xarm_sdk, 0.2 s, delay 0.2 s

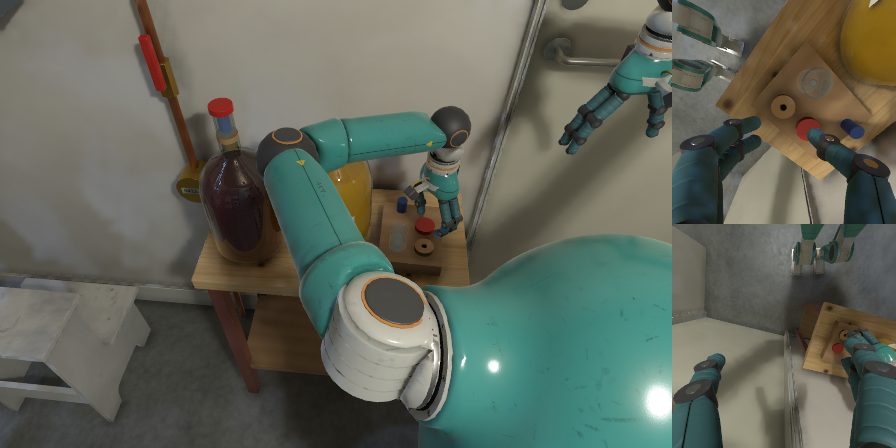R 372 -234 381, 0 0 -100, 0 100 0, 126, tips 0 -75 146, 12 74 147, -12 74 147. L 469 5 131, 0 0 -100, 94 35 0, 50, tips 0 34 145, 12 -33 146, -12 -33 146. Base. Camera -145 315 867, 65 -11 -75, -19 -98 -2
right.set_servo_cartesian([372.5, -233.5, 381.0, 179.9, 0.1, 179.9])
right.set_gripper_position(850)
right.move_thumb(0.0, -74.9, 145.6)
right.move_index(11.5, 73.6, 146.7)
right.move_middle(-11.5, 73.6, 146.7)
left.set_servo_cartesian([469.3, 4.7, 130.9, -179.9, 0.0, 110.2])
left.set_gripper_position(338)
left.move_thumb(0.0, 34.3, 145.4)
left.move_index(11.5, -32.9, 146.3)
left.move_middle(-11.5, -32.9, 146.3)
base.move(0.0, 0.0, 0.0)

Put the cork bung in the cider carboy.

left.set_servo_cartesian([468.9, 5.6, 122.1, -180.0, 0.0, 110.0])
left.move_thumb(0.0, 34.4, 146.1)
left.move_index(11.5, -32.9, 146.1)
left.move_middle(-11.5, -33.0, 146.1)
base.move(0.0, 0.1, 0.0)
